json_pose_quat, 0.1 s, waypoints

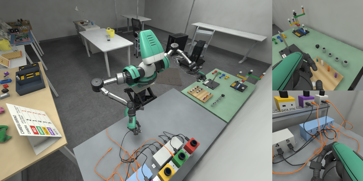R 447 -407 904, 43 27 -86, 52 -85 -1, 6, tips 18 32 107, 19 60 108, 7 45 63, -10 43 56, -22 42 51. L 440 470 991, 44 -20 -88, -42 -91 -1, 14, tips 17 -27 107, 17 -68 108, 6 -43 74, -10 -40 66, -21 -39 59. Base. Camera 773 -707 1748, -58 46 -68, 61 79 2
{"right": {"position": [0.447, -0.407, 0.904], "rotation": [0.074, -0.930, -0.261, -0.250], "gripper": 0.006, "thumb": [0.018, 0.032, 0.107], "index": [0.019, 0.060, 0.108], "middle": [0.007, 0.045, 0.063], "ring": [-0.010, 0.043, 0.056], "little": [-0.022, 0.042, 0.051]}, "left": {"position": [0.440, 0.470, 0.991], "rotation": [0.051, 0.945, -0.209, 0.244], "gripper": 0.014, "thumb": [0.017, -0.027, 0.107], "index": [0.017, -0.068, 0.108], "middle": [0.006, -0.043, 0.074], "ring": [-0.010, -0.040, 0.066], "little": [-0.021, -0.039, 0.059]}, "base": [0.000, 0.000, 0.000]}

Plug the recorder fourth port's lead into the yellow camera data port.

{"right": {"position": [0.484, -0.417, 0.940], "rotation": [0.041, -0.954, -0.151, -0.256], "gripper": 0.000, "thumb": [0.018, 0.041, 0.102], "index": [0.021, 0.049, 0.102], "ring": [-0.011, 0.043, 0.055]}, "left": {"position": [0.440, 0.470, 0.990], "thumb": [0.016, -0.027, 0.106], "middle": [0.006, -0.044, 0.073]}, "base": [0.000, 0.001, -0.001]}
